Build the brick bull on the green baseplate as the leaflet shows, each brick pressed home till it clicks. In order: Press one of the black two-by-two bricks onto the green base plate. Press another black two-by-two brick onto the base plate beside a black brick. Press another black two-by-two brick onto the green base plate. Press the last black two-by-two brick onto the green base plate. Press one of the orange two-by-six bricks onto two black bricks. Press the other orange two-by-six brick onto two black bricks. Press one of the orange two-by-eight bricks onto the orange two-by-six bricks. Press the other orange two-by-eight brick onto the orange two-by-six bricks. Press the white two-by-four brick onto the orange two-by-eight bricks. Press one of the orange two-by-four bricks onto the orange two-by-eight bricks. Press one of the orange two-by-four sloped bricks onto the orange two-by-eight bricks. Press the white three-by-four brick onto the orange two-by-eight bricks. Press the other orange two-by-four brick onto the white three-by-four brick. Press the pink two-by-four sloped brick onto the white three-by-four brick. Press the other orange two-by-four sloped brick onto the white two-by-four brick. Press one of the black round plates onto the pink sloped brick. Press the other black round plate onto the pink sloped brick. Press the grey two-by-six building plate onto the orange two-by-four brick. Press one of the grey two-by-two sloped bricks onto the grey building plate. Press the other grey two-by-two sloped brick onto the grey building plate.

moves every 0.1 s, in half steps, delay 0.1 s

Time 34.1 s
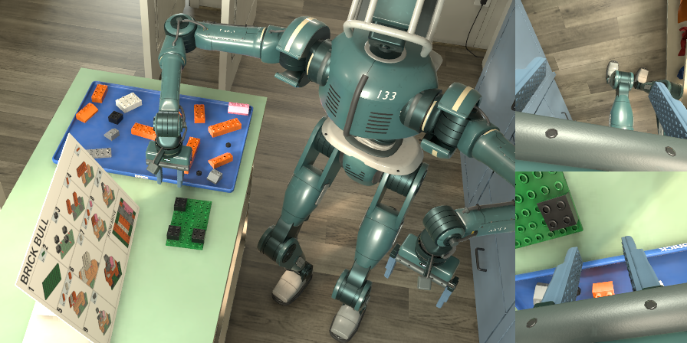C547 R464822533500600500401500515043e470753607 L605782429500600500418500557110e675738456

R441500588500510500500
R440500590501512498500
R440502590501512498500
R440500590502512501500
R440500590502510501500
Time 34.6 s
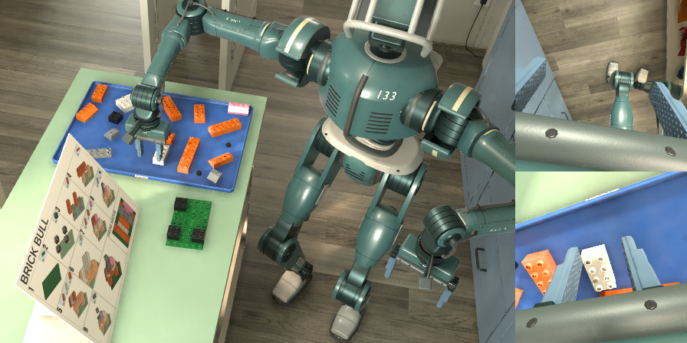C547 R449822554501600500403501524043e475752622 L605782429500600500418500557110e675738456

R441500588500510500500
R440500590500512500500
R441500588500512500500
R440500590502510501500
R441500588502510501500
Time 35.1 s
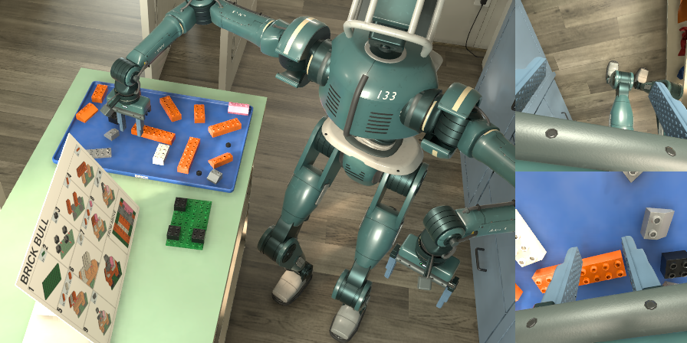C547 R433822578501600500406501534043e481750632 L605782429500600500418500557110e675738456

R442500587500510500500
R448500579500510500500
R458502566502508501500
R475510536
R490518513
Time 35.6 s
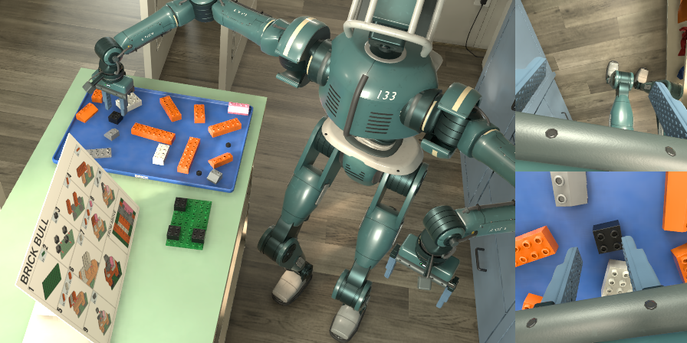C547 R420823598500600500409500542043e483749634 L605782429500600500418500557110e675738456

hold
R501504498
R501500498
hold
R500502500
R497506498
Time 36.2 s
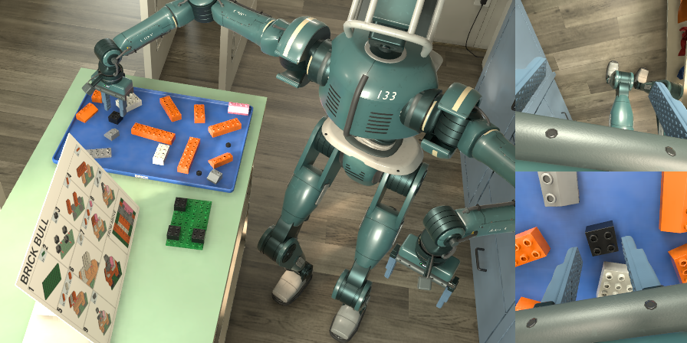C547 R419824598500600500409500542043e482749634 L605782429500600500418500557110e675738456

R495512496
R497512498
R498510499
R500514500
R500520500
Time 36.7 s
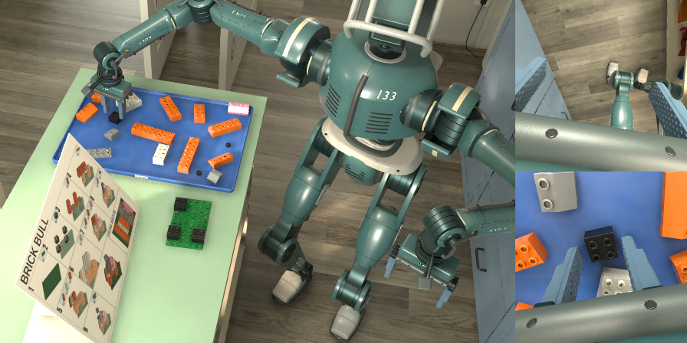C547 R419827597500600500409500542043e481750632 L605782429500600500418500557110e675738456

R500518500
R500512500
R500506500
hold
hold
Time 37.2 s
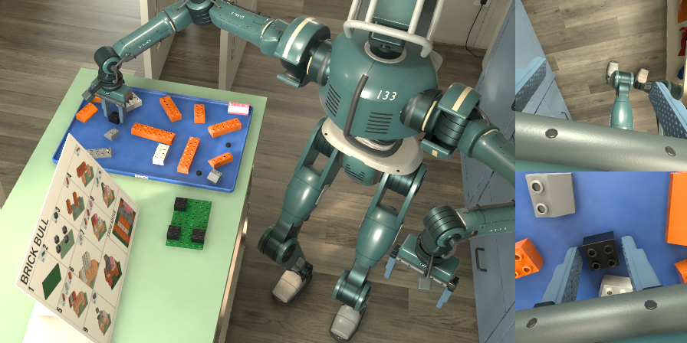C547 R419831598500600500409500542043e481750632 L605782429500600500418500557110e675738456

R500500500500500500460
R500500500500500500460
R500500500500500500460
R500500500500500500467
hold
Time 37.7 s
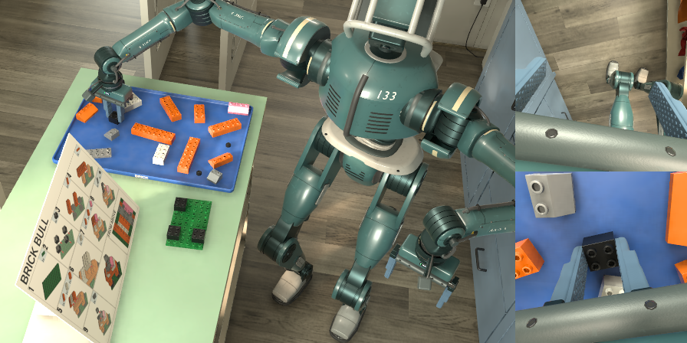C547 R419831598500600500409500542030e481750632 L605782429500600500418500557110e675738456

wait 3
R500470500
R504444495
R525442471500498500500
R548460443500496500500
R561478426500492500500
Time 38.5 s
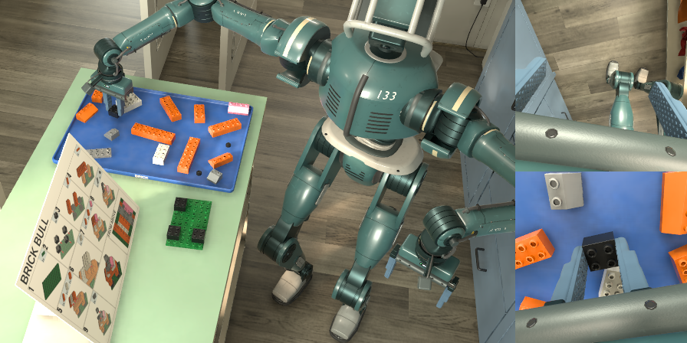C547 R421822595500600500409500541030e483749634 L605782429500600500418500557110e675738456

R568492421500490500500
R570500420500490497500
R570500418500490497500
R570500418500490500500
R569502419500490500500
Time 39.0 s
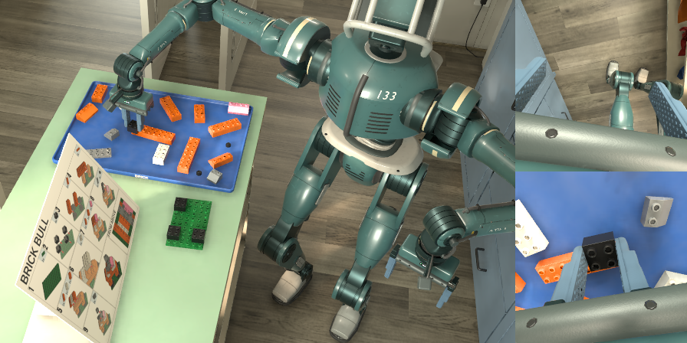C547 R439819575500600501406500533030e482748634 L605782429500600500418500557110e675738456

R570500420500490500500
R569500419500492500500
R570500418500492500500
R569500419501490498500
R570502418500490497500e470512440
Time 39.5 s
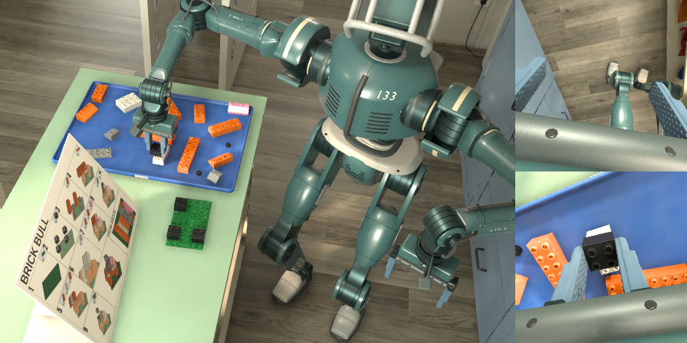C547 R459819552499600502403499525030e475753622 L605782429500600500418500557110e675738456

R569502419500490500500e472508434
R570498418499490502500
R570500420500490500500
R569500419501490498500
R568502421500490500500
